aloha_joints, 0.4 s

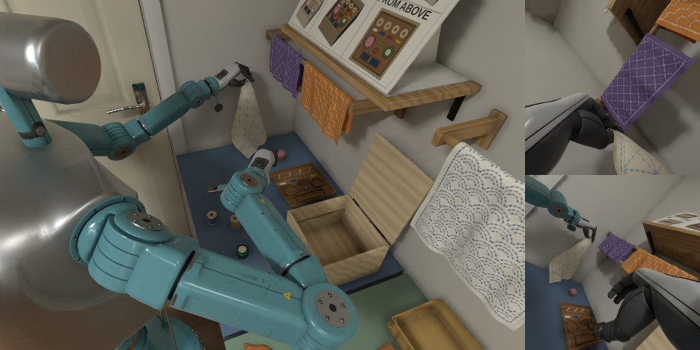R joints 56 61 -60 141 12 -63 66, 491 -165 243, 51 16 -85, 81 26 53, 48, tips 15 16 125, 22 78 126, 4 78 125. L joints 57 11 -24 71 2 -17 23, 782 146 313, 85 -19 -50, -49 11 -87, 0, tips 13 -46 123, 22 -50 126, 4 -49 126. Torso joints 277. Base. Camera -18 -554 807, 59 46 -67, 63 -78 2
[0.994, 0.190, -0.413, 1.237, 0.030, -0.293, 0.405, 0.00, 0.013, -0.046, 0.123, 0.022, -0.050, 0.126, 0.004, -0.049, 0.126, 0.985, 1.073, -1.041, 2.469, 0.202, -1.091, 1.161, 0.50, 0.015, 0.016, 0.125, 0.022, 0.078, 0.126, 0.004, 0.078, 0.125, 0.277, 0.000, 0.000, 0.000]

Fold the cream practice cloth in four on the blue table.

[0.993, 0.189, -0.411, 1.238, 0.029, -0.295, 0.405, 0.00, 0.020, -0.080, 0.103, 0.018, -0.024, 0.111, 0.005, -0.035, 0.117, 0.985, 1.072, -1.041, 2.469, 0.202, -1.092, 1.160, 0.49, 0.015, 0.016, 0.125, 0.022, 0.078, 0.126, 0.004, 0.079, 0.125, 0.277, 0.000, 0.000, 0.000]
